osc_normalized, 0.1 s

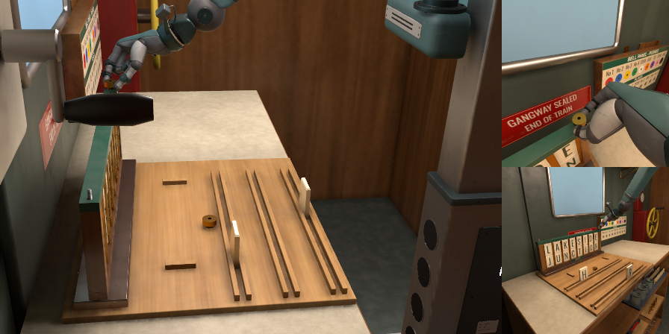R 139 757 207, -43 54 -72, 78 63 1, 12, tips 13 27 124, 16 62 125, 6 45 63. Base. Camera -1088 667 597, 89 -15 -43, -15 -99 3

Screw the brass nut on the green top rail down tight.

[-0.003, 0.001, 0.007, -0.147, -0.195, 0.216, 0.71, 0.002, -0.016, 0.000, 0.001, 0.014, 0.000, 0.000, 0.000, 0.000, 0.000, 0.000, 0.000]
